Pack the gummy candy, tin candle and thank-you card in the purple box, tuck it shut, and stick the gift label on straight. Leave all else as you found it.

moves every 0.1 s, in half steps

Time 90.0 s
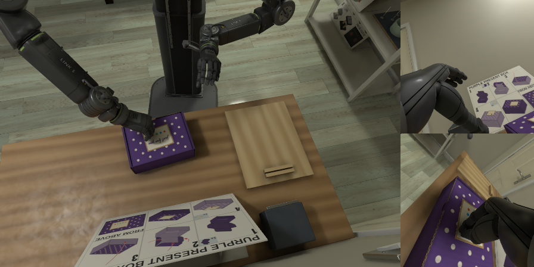C565 R460687336504599487600496505000t510538603i517540605m503542605r490542603l477544592e394594374 L504660366481544412482586547081t512511603i518411604m503410605r489410602l477414587e575660452

R534506521
R540504516
R543504517
R542504515
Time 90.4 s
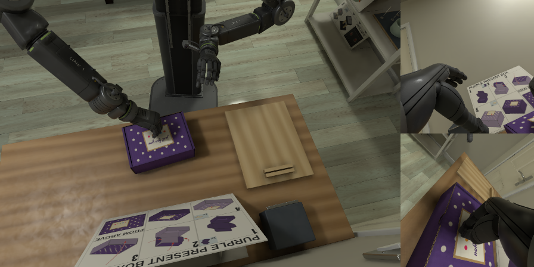C565 R467687339504599487600497505000t510537604i517539604m503542605r490542603l477544592e398593372 L504660366481544412482586547081t512511603i518411604m503410605r489410602l476413587e575660452

R540504516
R538504513
R532504497
R524504479
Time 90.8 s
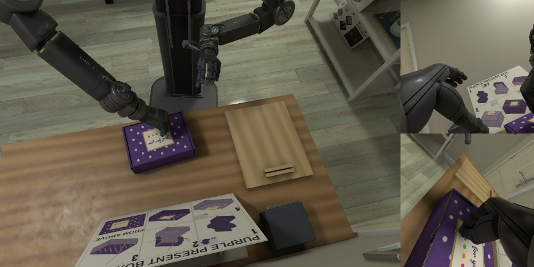C565 R473687340504599487600497505000t510537604i517539604m503542605r490542603l477544592e403592370 L504660366481544412482586547081t512511603i518411604m503410605r489410602l476413586e575660452

R518502466t504512495
R514502461
R512504458
R512504460
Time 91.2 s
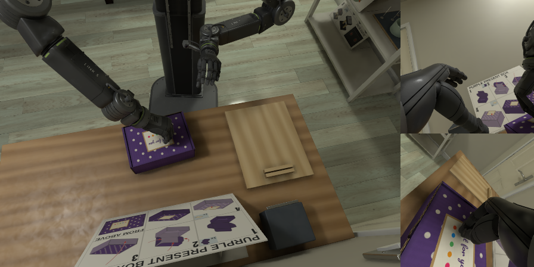C565 R476687333504599488600496506000t510537603i517539604m504542605r490542603l477544592e407595369 L504660366481544412482586547081t512511603i518411604m503410605r489410602l476413586e575660452

R508504473
hold
R501504494
hold
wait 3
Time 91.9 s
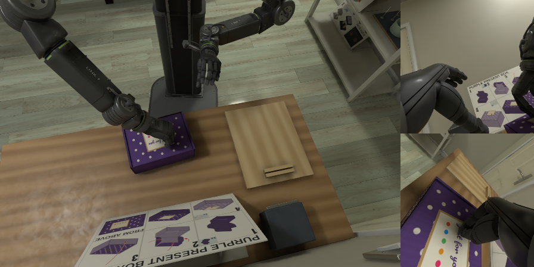C565 R476686330504599487600496505000t510537603i517539604m503542605r490542603l477544592e408596368 L504660366481544412482586547081t512511603i518411604m503410605r489410602l476413586e575660452

L498500501
Rt504508496i500496498m500497498
Rt502501499i501500500m500499499
Ri501501500 L498498501
Rt502501500m500499500
Rt502502499
Ri500501501
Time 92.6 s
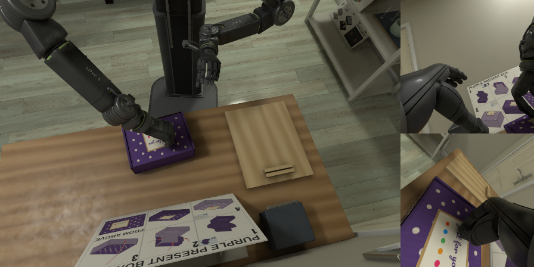C565 R477686330504599487600496505000t511536603i518540604m503542605r490542603l477544592e408596368 L504660366481544412482586547081t512511603i518411604m503410605r489410602l476413586e575660452

R494486502t501498501i500505502m500503501r499504501l499504501
R485456503t501480504i502521505m499519504r499517504l496517502
R465432502t500462502i501539501m499536503r499536503l497532499
R435430504t501458499i501543498m500542499r500538500l500536494
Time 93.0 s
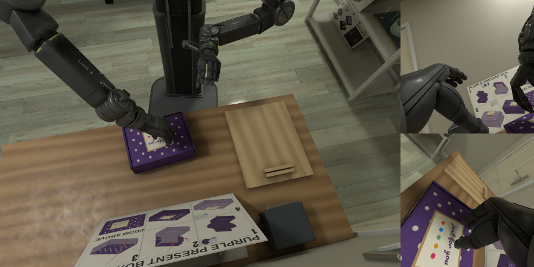C565 R473679330504599487600496505044t511510607i519566609m502568610r488568607l473567593e406591369 L504660366481544412482586547081t512511603i518411604m503410605r489410602l476413586e575660452

R411440505i498530496m501529496r501526497l502523494
R400448506i498516496m501515496l501513494e416474540
R397450505r501508497l502507497e409490548
R397452505e406502554
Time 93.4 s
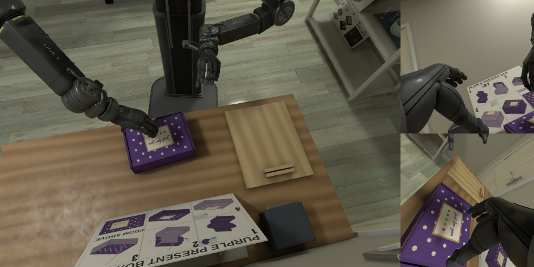C565 R456670330505599487600496505081t512490603i518589604m503589605r489588603l475587586e391585376 L504660366481544412482586547081t512511603i518411604m503410605r489410602l476413586e575660452

R396452504e410508559
R394452505e419514558
R394452505e429508559
R394452505
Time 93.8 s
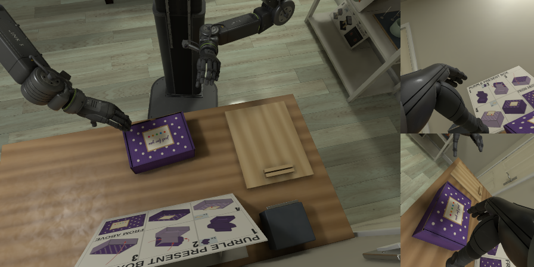C565 R437661331505599487600496505081t512490603i517589604m503590605r490590602l476588586e376586386 L504660366481544412482586547081t512511603i518411604m503410605r489410602l476413586e575660452

R416460504
R449474503
hold
hold
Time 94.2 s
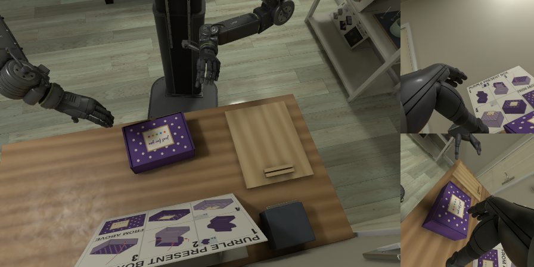C565 R429657331505599487600496505081t512489603i517589604m503590605r490590602l476588586e371586392 L504660366481544412482586547081t512511603i518411604m503410605r489410602l476413586e575660452

hold
R501500502
hold
hold
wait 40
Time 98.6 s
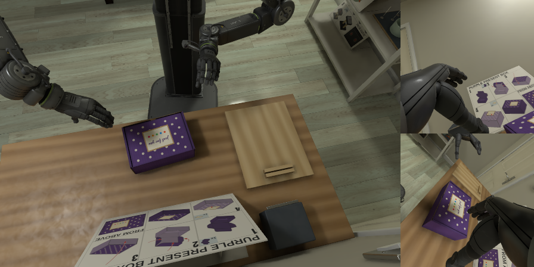C565 R429657331504599487600496505081t512489603i517589604m503590605r490590602l476588586e371586392 L504660366481544412482586547081t512511603i518411604m503410605r489410602l476413586e575660452

R537524494498500504500
R575548485497500509500
R603568480495500513500
R611572477494498516500
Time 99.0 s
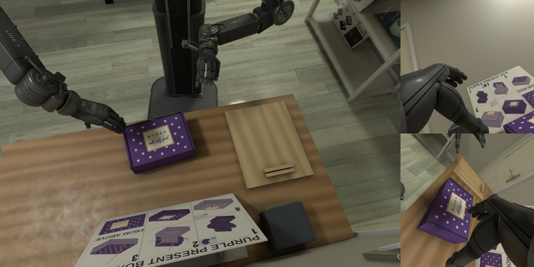C565 R438664329500599486600501506081t512489603i517589604m503590605r490590602l476588586e378587385 L504660366481544412482586547081t512511603i518411604m503410605r489410602l476413586e575660452

R611572477493498515500
R606570481493498515500
R585564486495500511500
R558560492496500508500
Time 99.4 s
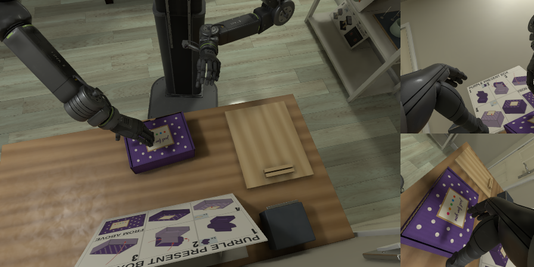C565 R456677325491598484599510506081t512489603i517589604m503590605r490590602l476588586e395590373 L504660366481544412482586547081t512511603i518411604m503410605r489410602l476413586e575660452

R531554496
R513548501
R504532502
R499512503
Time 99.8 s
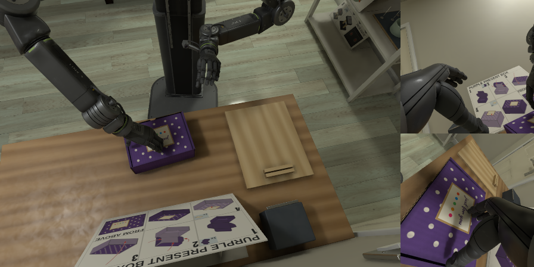C565 R460685324490598483599511506081t512489603i517589604m503589605r490590602l476588586e401595371 L504660366481544412482586547081t512511603i518411604m503410605r489410602l476413586e575660452

R493492500
R484480494
R468480488
R457490486
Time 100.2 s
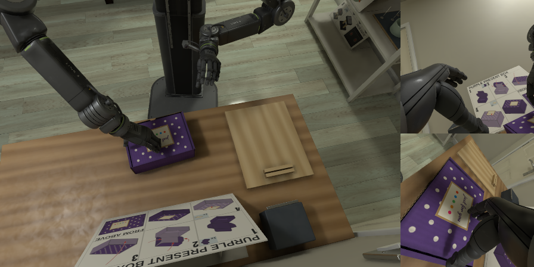C565 R458683323490598482599511506081t512489603i517589604m503590605r490590602l476588586e399594372 L504660366481544412482586547081t512511603i518411604m503410605r489410602l476413586e575660452

R463510489
R479522495
R493518500
R498510501
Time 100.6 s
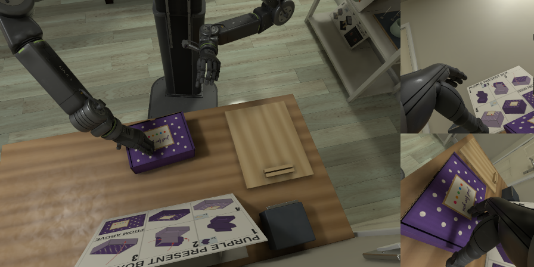C565 R453685321490598482599511506081t512490603i517589604m503590605r490590602l476588586e396597372 L504660366481544412482586547081t512511603i518411604m503410605r489410602l476413586e575660452

hold
L500500500
hold
Rm501499501
hold
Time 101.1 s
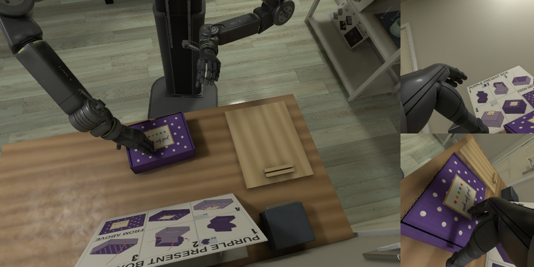C565 R453685321491598482599510506081t512490603i517589604m503590605r490590602l476588586e396598373 L504660366481544412482586547081t512511603i518411604m503410605r489410602l476413586e575660452

hold
Ri501500500
R497492502
R493458505
R481426508m500498501
R461412517i499500500m499500500e452444528
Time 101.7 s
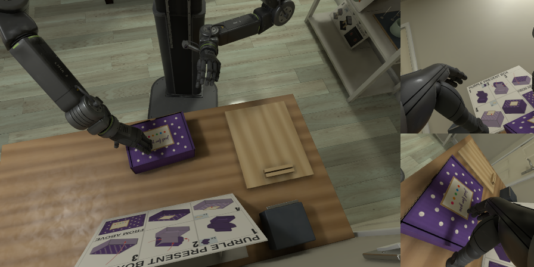C565 R452680321490598482599511506081t512490603i518589604m504589606r490590602l476588586e394593374 L504660366481544412482586548081t512511603i518411604m503410605r489410602l476413586e575660452

R440416526e433454544
R427422531m500501500e426466551
R421424530e425478556
R419426531
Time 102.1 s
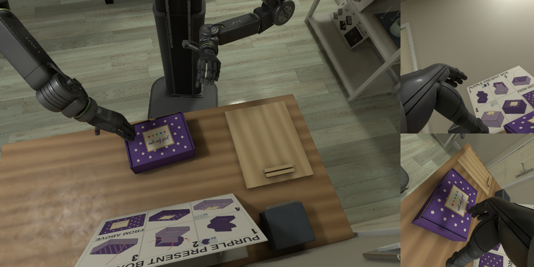C565 R440666326490598482599511506081t512490603i517589604m503590606r490590602l476588586e382586382 L504660366481544412482586547081t512511603i518411604m503410605r489410602l476413586e575660452

R430436529
R458458519
R482480510
hold
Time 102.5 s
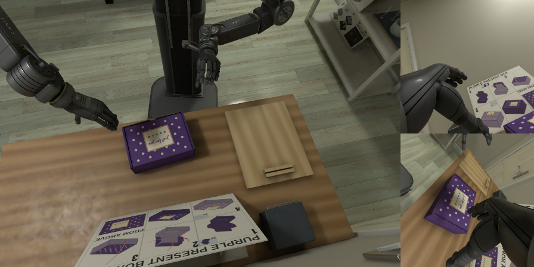C565 R431657330490598482599511506081t512490603i517589604m503590606r490590602l476588586e374583389 L504660366481544412482586547081t512511603i518411604m503410605r489410602l476413586e575660452

hold
hold
hold
hold
